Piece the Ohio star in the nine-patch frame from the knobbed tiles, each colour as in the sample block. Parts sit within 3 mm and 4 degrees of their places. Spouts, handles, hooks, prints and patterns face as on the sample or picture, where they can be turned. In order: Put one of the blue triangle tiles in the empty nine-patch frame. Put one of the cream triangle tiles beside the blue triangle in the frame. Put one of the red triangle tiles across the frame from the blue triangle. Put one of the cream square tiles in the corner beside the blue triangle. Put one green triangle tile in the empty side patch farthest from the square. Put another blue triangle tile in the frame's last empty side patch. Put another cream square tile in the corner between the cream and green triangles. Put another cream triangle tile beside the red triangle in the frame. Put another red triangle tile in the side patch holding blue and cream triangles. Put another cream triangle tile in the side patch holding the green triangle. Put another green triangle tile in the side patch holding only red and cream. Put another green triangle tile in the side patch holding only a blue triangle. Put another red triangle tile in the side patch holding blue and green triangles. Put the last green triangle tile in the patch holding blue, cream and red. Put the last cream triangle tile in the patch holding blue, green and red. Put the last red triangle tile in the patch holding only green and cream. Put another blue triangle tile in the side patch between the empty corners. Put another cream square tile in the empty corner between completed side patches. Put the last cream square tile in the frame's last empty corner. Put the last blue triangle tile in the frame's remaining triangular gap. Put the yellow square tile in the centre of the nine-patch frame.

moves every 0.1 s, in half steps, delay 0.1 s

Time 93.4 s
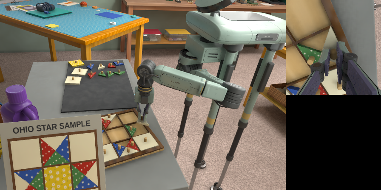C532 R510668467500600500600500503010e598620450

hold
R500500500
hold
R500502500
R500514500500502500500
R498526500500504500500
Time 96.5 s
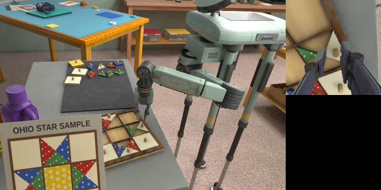C532 R508667473500600500600500502024e592618449

R456486606
R459494604
R457496604
R457498606
R457500602
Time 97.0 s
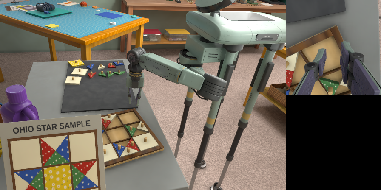C532 R496664501500600499600500502024e567609449

R456500606
R456500608e382498525
R456500606e380506533
R457502602
R459502602e391502551
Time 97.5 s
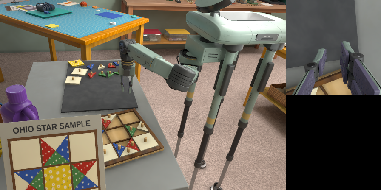C532 R485665529500600499600500502024e535605458

R456500606e386520559
R457502604
R457504604
R456502606
R457504604
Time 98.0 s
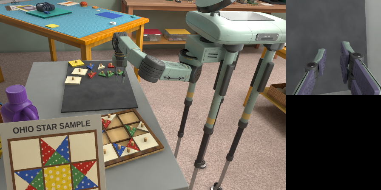C532 R473665557501600499600499502024e508606478

R457506604
R457508604
R457510604
R455512602
R459512592
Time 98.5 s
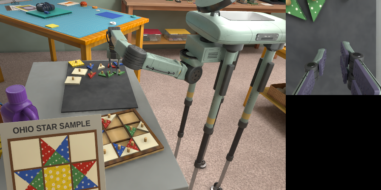C532 R462667586501600499600499502024e492607504

R465512581
R473510560
R480506541
R490504521
hold
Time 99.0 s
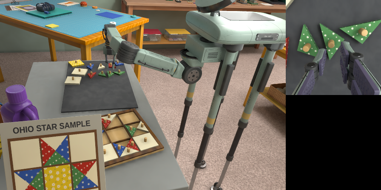C532 R455670603500600499600500502024e487609519

R498500500
hold
hold
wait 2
R498500498
hold
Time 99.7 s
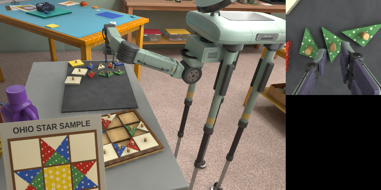C532 R455670603500600500600500502024e487609519

hold
hold
R498514502
R498530502
R500536502
R500532500500500500476
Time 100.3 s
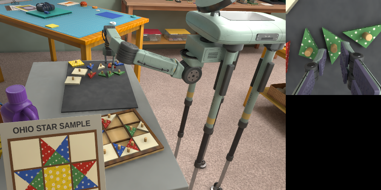C532 R454674603500600500600500502024e486612519

R500524500
R500516500
hold
hold
R500502500
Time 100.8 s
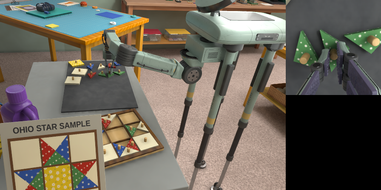C532 R454678603500600500600500502011e486613519

hold
R500498500
R500488500
R501472492500498500500
R503456482500496500500
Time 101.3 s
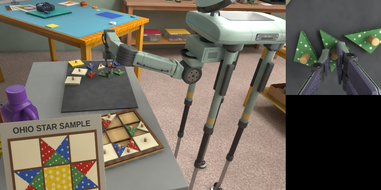C532 R454676603500600500600500502010e486612518

R505454458500488500500
R511462427500480500500
R515474403500472500500
R517484395500466498500e535502405
R515490395500462498500e535520407
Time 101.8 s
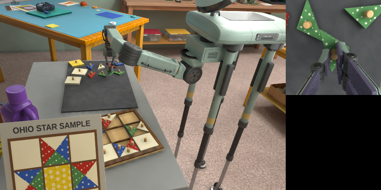C532 R457667586499600500598501519010e494607500

R515496395498462498500e542512412
R517496393498460498500
R516498397500460500500
R515500397500462500500
R515500393498462498500
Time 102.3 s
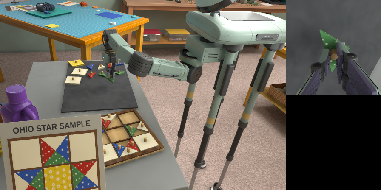C532 R461666558499600501585500553010e508607477

R515500395498462498500
R515500397498462500500
R516500397500462500500
R517500395500462500500
R515502395498460498500
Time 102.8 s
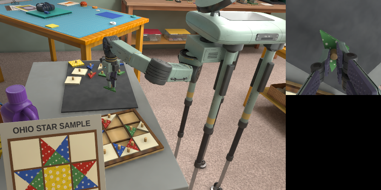C532 R465666530499600501561500579010e529607461

R515502395498460498500
R515502397498462500500
R517502395500462500500
R516502397500462500500
R515504397498462500500
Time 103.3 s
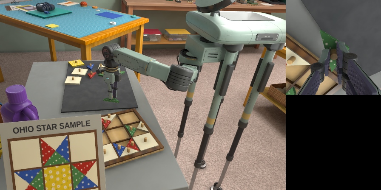C532 R470666501500600501529499596010e548607453

R515504397498462500500
R515504395498462500500
R515504403500462500500
R513504417500462500500
R509504441498468500500
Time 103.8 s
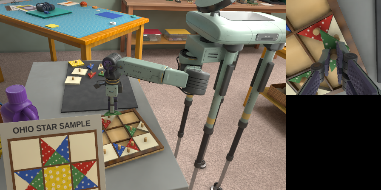C532 R474667475500600501493499600010e562608450

R505502458498474500500
R502500478498484500500
R501500492500492500500
hold
hold
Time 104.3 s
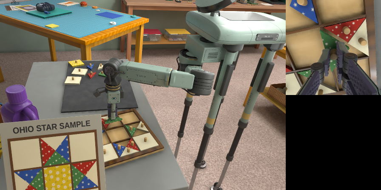C532 R475668467500600500476500597010e564607450

hold
hold
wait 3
R500514500
R500526500
R500530500500502500500
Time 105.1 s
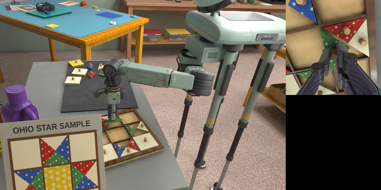C532 R475670467500600500476500597010e564609449

R502526500
R502524500
R500520500
R498514500
R500510500
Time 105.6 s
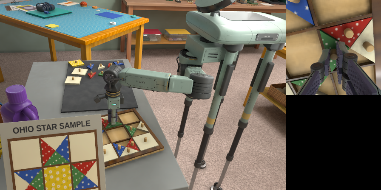C532 R475676467500600500477500597010e563611448

hold
hold
hold
R500500500500500500514
hold
hold
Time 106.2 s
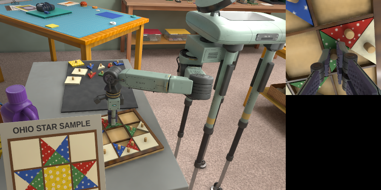C532 R475677467500600500477500597014e563612448

hold
hold
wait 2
R500498500
R500494500
R500486500
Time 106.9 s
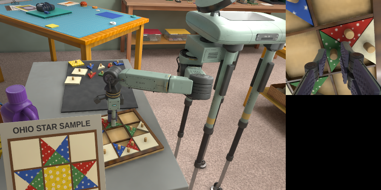C532 R475676467500600500477500597024e563611448

R499474506
R495458515
R489452541
R483462570500502500500e468482510
R477476595e451490512
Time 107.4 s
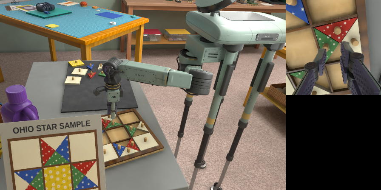C532 R473667476500600500478500598024e560606450

R474488601500504500500e438514507
R473492603500504500500e431516510
R475496603500504500500
R475498603500504500500
R475498603
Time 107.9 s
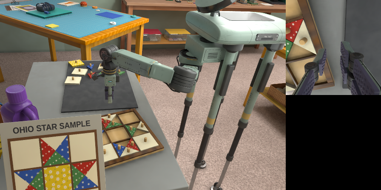C532 R466665503500600499481501598024e542607455

R475500603502504500500
R475500603502504500500e426498537
R474500601500504500500e418524536
R473500605500504500500e415526544
R474502601502504500500
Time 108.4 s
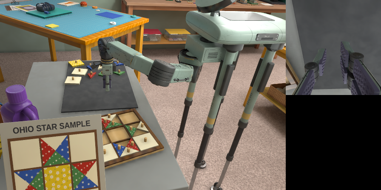C532 R459665531500600499485501599024e521608466

R476502601
R475502603500504502500
R475502605
R473502603502504500500
R474504601502504500500
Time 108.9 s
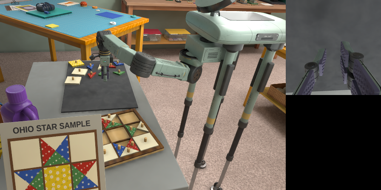C532 R452665559500600499488501599024e503607484

R475506603502504500500
R475508603502504502500
R474510601500504502500
R474512599500504502500
R477512593502504500500
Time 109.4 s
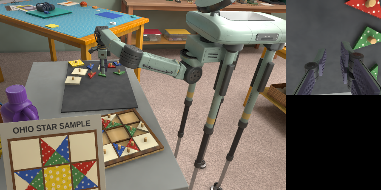C532 R445667587500600499491501600024e490609508

R482512580502504500500
R485510560
R489506539502502502500
R494502519
R499502508
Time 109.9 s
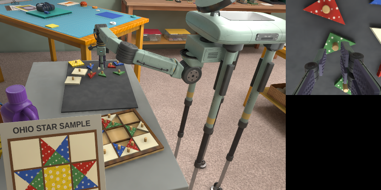C532 R442670601500600500494500600024e486611522

hold
hold
hold
hold
R498514498
R498528498
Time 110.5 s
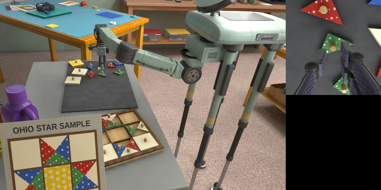C532 R442671601500600500494500600024e486612522

R498534500
R500534500500502500476
R500524500
R500516500
R500506500
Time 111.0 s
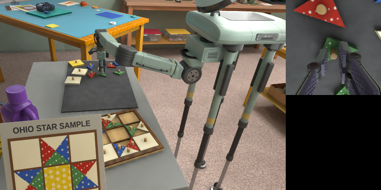C532 R442678601500600500495500600012e485615521

hold
hold
hold
hold
R500492500
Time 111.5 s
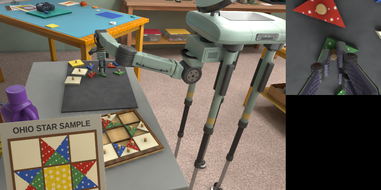C532 R442678601500600500495500600010e485615521

R500480498
R502462486
R506452469
R510456435
R515470407e525486417
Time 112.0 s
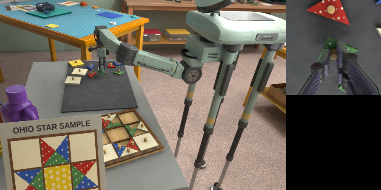C532 R443669594499600500495500600010e488610515

R517482393
R518490389498498498500
R520494390
R518496389
R518498391
